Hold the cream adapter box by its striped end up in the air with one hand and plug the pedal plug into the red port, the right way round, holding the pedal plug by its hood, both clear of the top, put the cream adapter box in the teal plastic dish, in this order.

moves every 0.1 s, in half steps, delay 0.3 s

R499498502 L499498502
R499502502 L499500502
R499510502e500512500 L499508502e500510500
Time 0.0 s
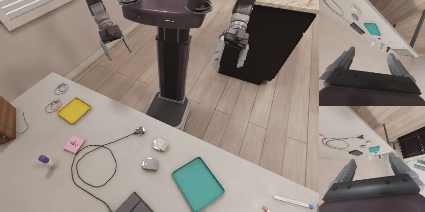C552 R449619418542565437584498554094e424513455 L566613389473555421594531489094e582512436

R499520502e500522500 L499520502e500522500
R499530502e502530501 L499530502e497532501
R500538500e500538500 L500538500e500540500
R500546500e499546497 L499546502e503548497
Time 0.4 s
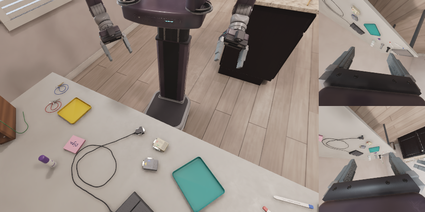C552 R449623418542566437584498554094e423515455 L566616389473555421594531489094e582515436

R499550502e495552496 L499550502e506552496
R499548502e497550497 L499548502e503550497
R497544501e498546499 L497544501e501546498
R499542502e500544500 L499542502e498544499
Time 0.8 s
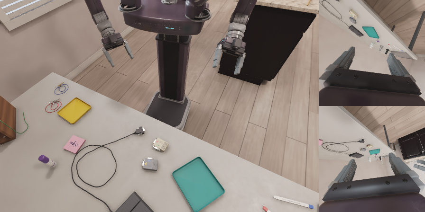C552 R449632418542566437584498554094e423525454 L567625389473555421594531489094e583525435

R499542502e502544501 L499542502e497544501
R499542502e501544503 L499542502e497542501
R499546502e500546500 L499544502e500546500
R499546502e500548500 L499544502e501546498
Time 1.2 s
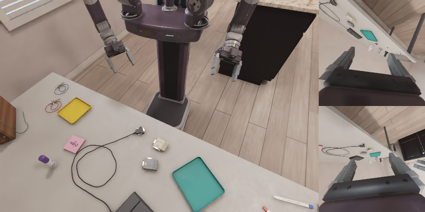C552 R449642418542566437584498554094e423535454 L567635389473555421594531489094e583535435

R499544502e500544500 L499542502e500544500
R499540502e500542500 L499540502e500542500
R499538502e502538501 L499538502e497540501
R499540502e500540500 L499540502e500542500
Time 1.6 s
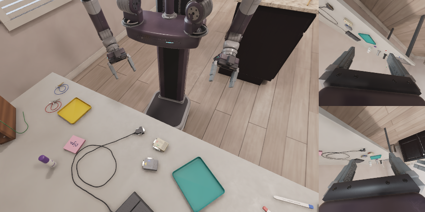C552 R449652418542566437584498554094e423545454 L567645389473555421594531489094e583545435

R499540502e500542500 L499540502e500542500
R500540500e500540500 L500540500e500542500
R500538500e502540501 L500538500e498540499
R499540502e500542500 L499540502e500542500
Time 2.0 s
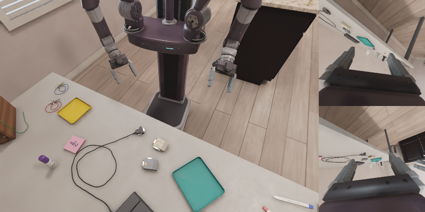C552 R449661418542566437584498554094e423554454 L566654389473555421594531489094e583554435

R499538502e499540502 L499538502e500540500
R499534502e501536503 L499534502e497534501
R499528502e504528506 L499526502e494528504
R499518502e504520506 L499516502e494518504
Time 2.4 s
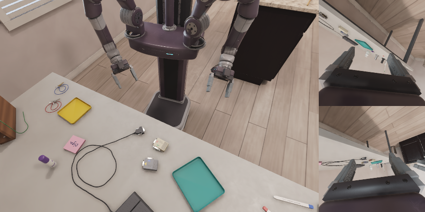C552 R449671418542565437584498554094e423563454 L567664389473555421594531489094e583563435

L499506502e495508502
Le497504501
hold
hold
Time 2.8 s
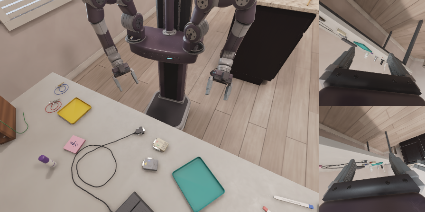C552 R449674418542566437584498554094e424567455 L567667389473555421594531489094e581567436

R503500492499496502500 L492500493499506497500
R505500485499490504465 L480500485498514493471
R510498472499482508500 L467500472498526489500
R515496457500474513500 L453500458497540484500
R520494441499464515500 L438500447496552480500
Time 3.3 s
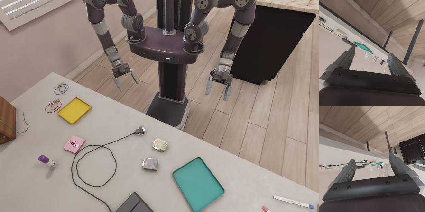C552 R449674417543566438583499556094e425567454 L565667388471555422594530486094e580567434

R521492433499458516500 L428500439496560475500
R521494429497456520500 L422500433495566473500
R521494427497454520500 L422500433495568471500
R524492426497454520500 L424502433495568471500
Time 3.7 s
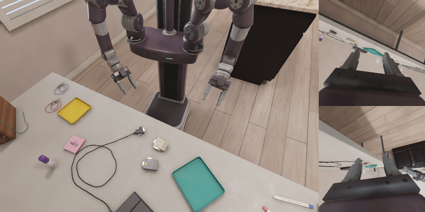C552 R453673406549570449567506574059e431565448 L554668378455559433588517455065e572566424

R523492428497454520500 L426502434495568473500
R521492427497454520500 L427500435495568473500
R519492428497454520500 L428500433493568472500
R519492428497454520500 L429502431493568472500
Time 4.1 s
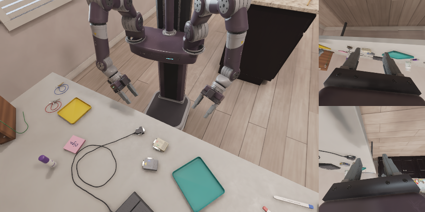C552 R458672389553577466536516592059e437567439 L537669362440569458556499417065e560567412

R519492428497456520500 L430502433495568473500
R519492428497456520500 L432502434495566473500
R518494430498456518500 L436502433495564473500
R515496439499462516500 L446500443493554477500
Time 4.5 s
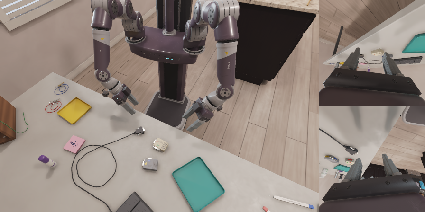C552 R463671373550585483499520598059e442574430 L521669347442580487506488401065e548573399

R511496451497470514500 L455500453494544481500
R509494469497480509500 L471500469496530488500
R506496483498488506500 L483500483498518493500
R502498494 L491498495499508497500
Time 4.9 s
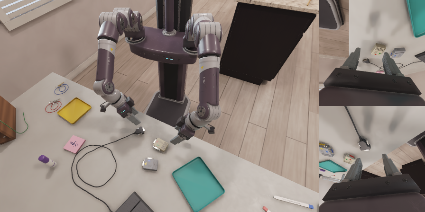C552 R466670358541591498466518593059e448589421 L508670333457590508460489409065e536588390

hold
hold
hold
hold
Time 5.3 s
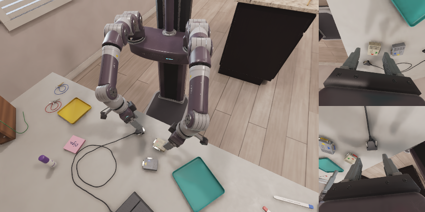C552 R467670354537593500458517589059e449593419 L505670329463592512448490415065e533594388

hold
R499496504 L499496504
R498496506 L498496506
hold
hold
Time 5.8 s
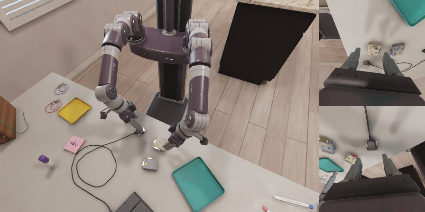C552 R467670354538593500459517589059e449593419 L505670329463592512449490415065e534594388

hold
R501504503500500500493 L497502501500500500493
R502512501502500501500 L494508500
R501524498504500501500 L488520498
R501532498504502501500 L485528495501500498500
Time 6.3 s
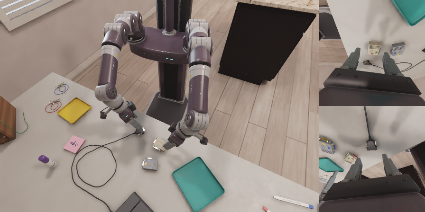C552 R467669354538593500459517589056e449593419 L505670330463592511449490415065e533594388

R501538498504502501500 L484534497
R503540499503500503500 L485536499503500499500
R506540502503500503500 L489536502503500499500
R508536503 L492534504501500498500
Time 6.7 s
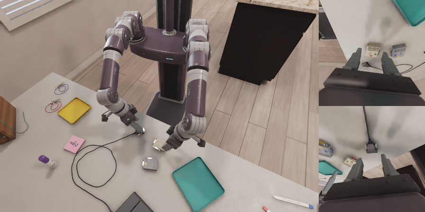C552 R468675353537593502459514590052e449601417 L502675328464592512448491415058e532601386

R505526504 L494524504
R502516505500500500500 L496514505500500500500
R501506504 L498506506
R499500502500500500487 L499500504500500500486
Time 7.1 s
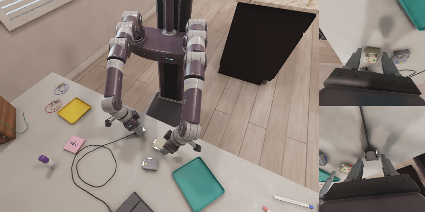C552 R469684353535593505459511590052e450610416 L500683328465593514448493415058e530609385

hold
hold
R499498504498500499497 L501498504
hold
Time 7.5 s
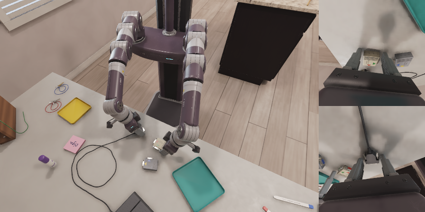C552 R469686353535593505459511590039e450612416 L500685328465592514448493415045e530611385

R501498504500500500490
R500498506500502500490
R499498508500506500500 L500498506500496500500
R498498512502510501500 L501498509501492498500
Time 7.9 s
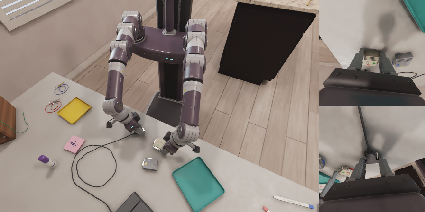C552 R469686353535593504459511590038e450611416 L500684328465592514448493415045e530610385

R499498516504510501500 L501498509501490498500
R498498512502506501500
hold
hold
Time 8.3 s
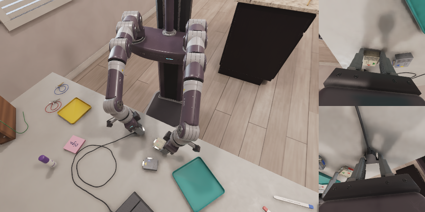C552 R469686354535593504464510593038e450606417 L500685329465593513451494413045e530607386

R499498510500504500500 L500498506500496500490
R498498518500510500500 L502498511500492500490
R498498523500512500500 L504498514500490500490
R498498523500510500510 L502498511500492500510
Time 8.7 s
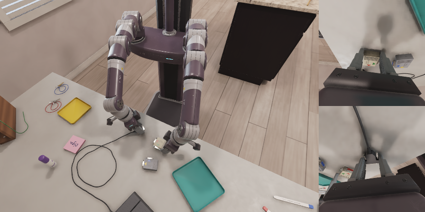C552 R469686355535594503466510593038e450604417 L500685329465593513453494412045e530606386

R497498514500506500507 L502498507500496500507
hold
hold
hold
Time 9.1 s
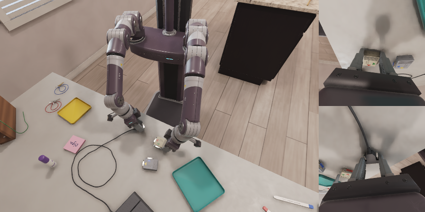C552 R469686359535594500473510596048e450597419 L501685331464593511459494409053e531601387

R501498503504498501500 L499498504503500499500
R501500503509498503500 L499498504505500498500
R499502502511498504500 L501500503506502496500
R499502502511498504460 L501500503506502496460
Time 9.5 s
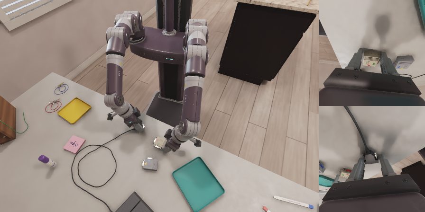C552 R469686359535594503473507596045e450598418 L501685331464593512459496409051e531602387

R499500502508498503460 L499498504504502499460
R499500504502500501490 L499498504502500501460
R501500504500500500490 L499498504500500500490
R499498504500500500490 L499496504498500499490
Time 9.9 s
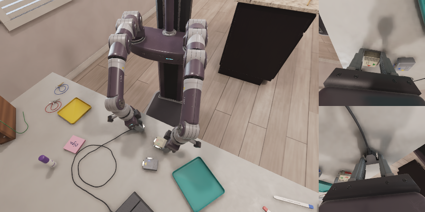C552 R469686359532594510471500596038e451605417 L501685331466593516458500409044e530606386

R498492506 L501490504500500500490
R499482508 L502480507
R500464511 L502464511
R499450515 L502450513498500499500
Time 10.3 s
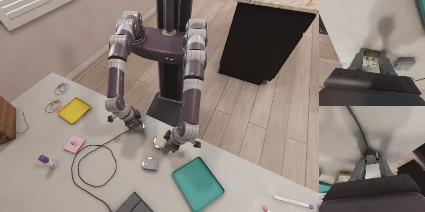C552 R468686359532594510471500596038e451604417 L501684331466593516458500409044e530605386

R497442508494502498500 L502444513494498500500
R496442494490504499500 L499444508489494502500
R495450473482506498500 L497448497482490504500
R496458452472510495500 L493456485475484506500
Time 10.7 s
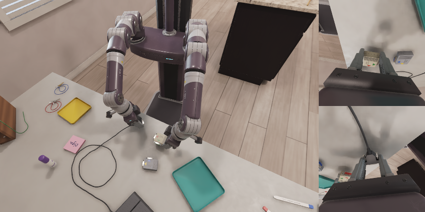C552 R468677360533594507472502596038e451594419 L501675333466593513459498409044e531594388

R495462435464514494500 L491464478468480508500
R492466425460516494500 L490468475461478510500
R492466421457516496500 L490468473459478509500
R492466419455516495500 L493466472459476509500
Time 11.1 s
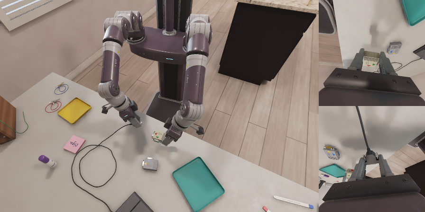C552 R468666348536592484481524595038e450587422 L500665329460591488472475407044e532580395

R493466421456516493500 L493466472459476509500
R496466427458516494500 L494468475461478508500
R504472440466514494500 L496474480468482506500
R514478454473510497500 L498480487475486504500
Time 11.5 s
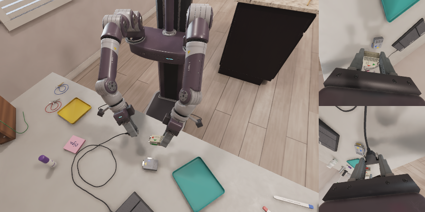C552 R466660331536581453493553585038e449586422 L498659323459579454491446416044e531571402

R523486472484506499500 L498488493484492503500
R525492488490504499500 L499492497493496502500
R522496497 L498494499497498501500
R515498501 L499498502
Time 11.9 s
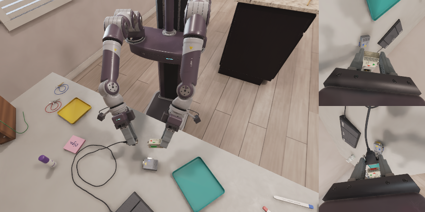C552 R469656322534572439499565576038e451587422 L498655320462570439499434425044e531572409

R508498503 L499498504
hold
hold
hold
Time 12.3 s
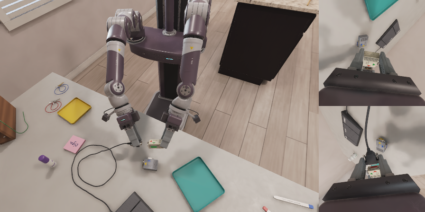C552 R472656321533570437500567574038e453588422 L498655319462569438500433425044e531573409

R503498503
R508498503
R512500502
R514500503502500501500
R512498502
